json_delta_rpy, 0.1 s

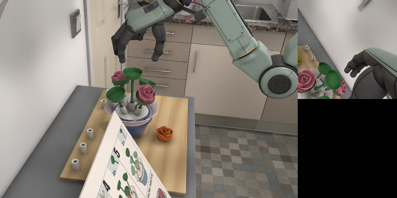R 641 97 256, 17 -12 -98, 84 53 8, 76, tips 19 8 149, 31 103 150, 8 104 150, -13 48 80. Camera 359 838 603, 27 -81 -52, -94 -34 5

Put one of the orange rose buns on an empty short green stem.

{"arm": {"position": {"x": 13.3, "y": -13.2, "z": -4.1}, "rotation": {"roll": 1.5, "pitch": 0.9, "yaw": -3.3}}}
